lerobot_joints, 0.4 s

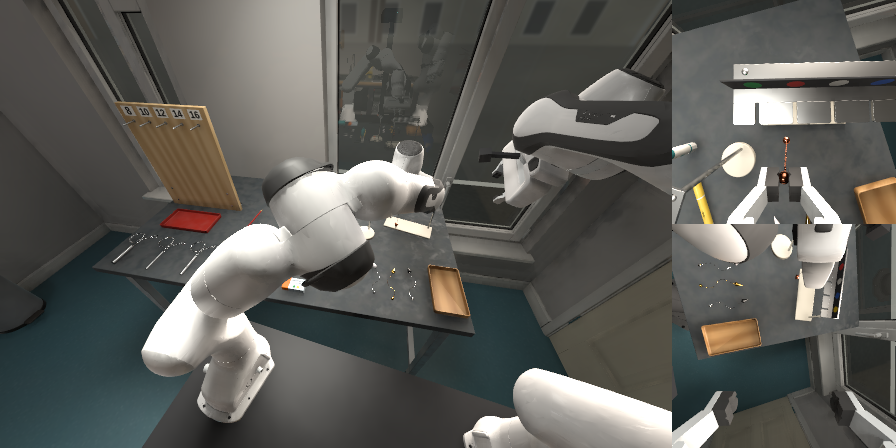R joints -11 -25 18 130 26 58 86, 536 -242 392, 27 27 -92, 96 -3 27, 80. L joints -97 -42 121 101 39 35 1, 681 -12 205, 44 -6 -90, -15 -99 -1, 8. Camera -84 24 721, 71 22 -67, 29 -96 0
{"right_j1.pos": -11.3, "right_j2.pos": -24.6, "right_j3.pos": 18.4, "right_j4.pos": 130.2, "right_j5.pos": 25.5, "right_j6.pos": 57.8, "right_j7.pos": 85.8, "right_grip.pos": 100, "left_j1.pos": -97.0, "left_j2.pos": -41.5, "left_j3.pos": 121.0, "left_j4.pos": 101.3, "left_j5.pos": 39.1, "left_j6.pos": 34.9, "left_j7.pos": 1.4, "left_grip.pos": 10}

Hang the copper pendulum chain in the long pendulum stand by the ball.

{"right_j1.pos": -11.2, "right_j2.pos": -24.6, "right_j3.pos": 18.4, "right_j4.pos": 130.2, "right_j5.pos": 25.5, "right_j6.pos": 57.8, "right_j7.pos": 85.7, "right_grip.pos": 100, "left_j1.pos": -101.2, "left_j2.pos": -45.6, "left_j3.pos": 122.8, "left_j4.pos": 94.4, "left_j5.pos": 40.1, "left_j6.pos": 36.8, "left_j7.pos": 3.2, "left_grip.pos": 0}
